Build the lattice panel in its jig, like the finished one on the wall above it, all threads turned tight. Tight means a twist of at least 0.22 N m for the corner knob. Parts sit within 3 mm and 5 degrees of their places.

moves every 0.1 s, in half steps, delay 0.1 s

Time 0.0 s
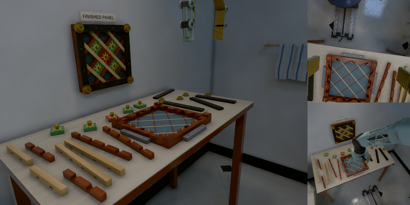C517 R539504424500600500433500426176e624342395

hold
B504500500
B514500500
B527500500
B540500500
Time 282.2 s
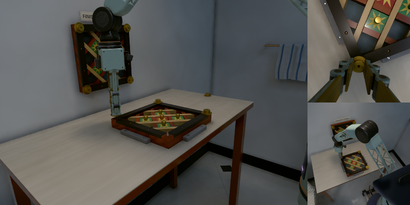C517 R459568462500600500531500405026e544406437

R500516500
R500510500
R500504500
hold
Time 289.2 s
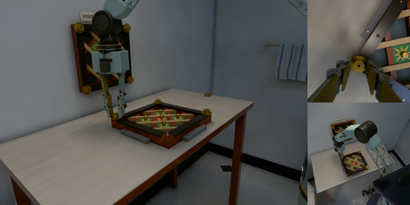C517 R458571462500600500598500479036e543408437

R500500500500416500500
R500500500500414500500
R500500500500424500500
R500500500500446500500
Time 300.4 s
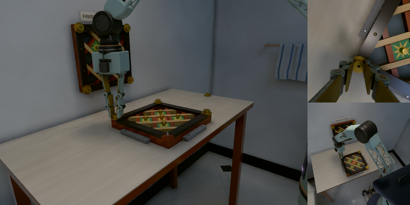C517 R459571462500600500590500456025e543408437

R500500500500584500500
R500500500500584500500
R500500500500582500500
R500500500500582500500
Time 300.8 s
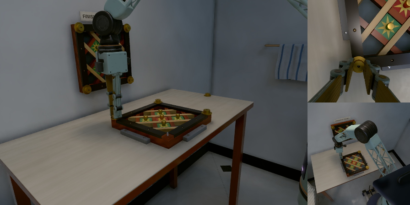C517 R459572462500600500555500417025e543408437

R500500500500582500500
R500500500500584500500
R500500500500584500500
R500500500500584500500
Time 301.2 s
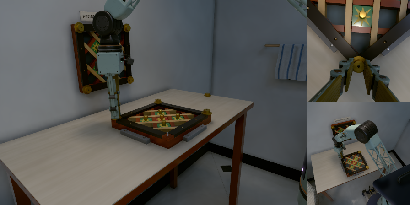C517 R459572462500600500491500400025e543408437

R500500500500582500500
R500500500500582500500
R500500500500582500500
R500500500500584500500
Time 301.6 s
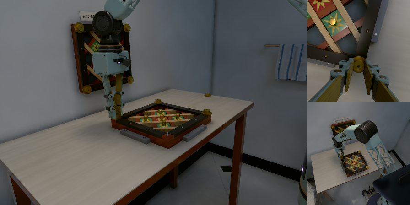C517 R459572462500600500442500419025e543408437

R500500500500582500500
R500500500500582500500
R500500500500582500500
R500500500500584500500
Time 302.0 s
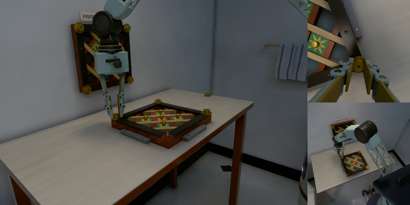C517 R459572462500600500403500474025e543408437

R500500500500584500500
R500500500500582500500
R500500500500582500500
R500500500500582500500
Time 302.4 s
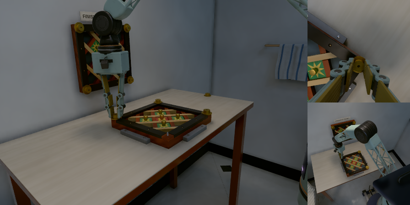C517 R459572462500600500406500534025e543408437

R500500500500584500500
R500500500500584500500
R500500500500584500500
R500500500500582500500
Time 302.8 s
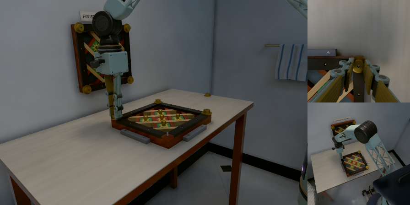C517 R458572462500600500442500581025e543408437

R500500500500582500500
R500500500500570500500
R500500500500554500500
R500500500500530500500
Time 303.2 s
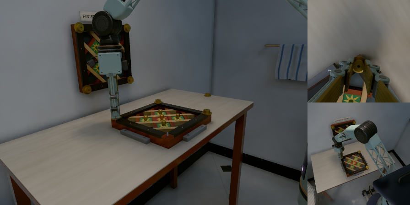C517 R458572462500600500495500600025e543408437

R500500500500512500511
hold
hold
hold
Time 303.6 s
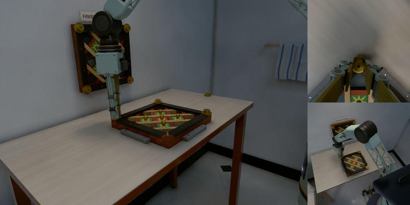C517 R458572462500600500510500600025e543408437

R500500500500498500500
R500500500500486500500
R500500500500472500500
R500500500500448500500
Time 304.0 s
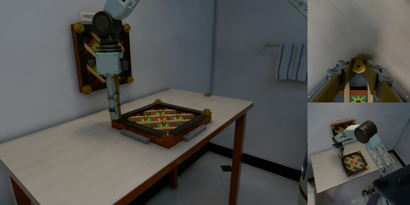C517 R458572462500600500506500600036e543408437

R500500500500428500500
R500500500500416500500
R500500500500416500500
R500500500500416500500
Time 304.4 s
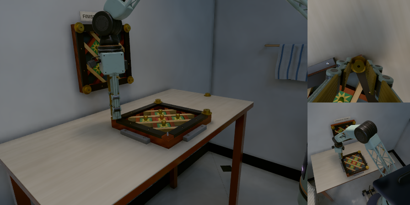C517 R458572462500600500460500592036e543408437

R500500500500414500500
R500500500500414500500
R500500500500416500500
R500500500500416500500
